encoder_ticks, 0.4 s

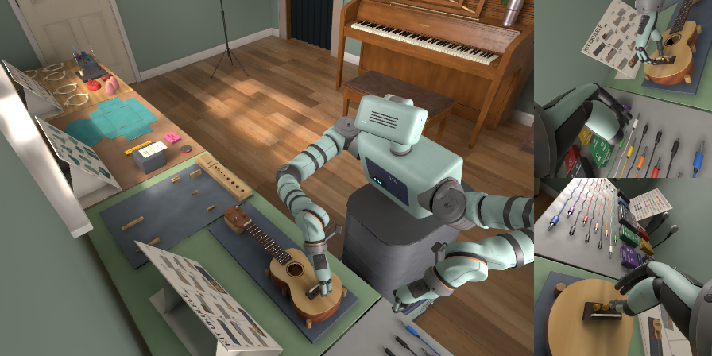R joints 102 17 -52 77 93 -85 35, 561 167 120, 0 0 -100, 41 91 0, 19, tips 13 24 105, 20 55 105, 6 55 105. L joints 61 131 -35 124 135 -51 17, 472 355 201, 0 0 -100, -94 35 0, 0, tips 18 -37 68, 15 -41 105, 5 -37 62. Torso joints 91. Base. Camera 920 565 1003, -35 -66 -66, -85 52 -7
3203,2241,1456,2919,3111,1076,2443,19,13,24,105,20,55,105,6,55,105,2738,3538,1644,3458,3584,1473,2240,0,18,-37,68,15,-41,105,5,-37,62,91,0,0,2048

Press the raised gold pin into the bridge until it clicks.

3199,2241,1455,2920,3104,1082,2441,19,13,23,105,20,55,105,5,55,105,2738,3537,1644,3458,3584,1473,2240,0,19,-37,68,14,-41,105,5,-37,62,91,0,0,2048
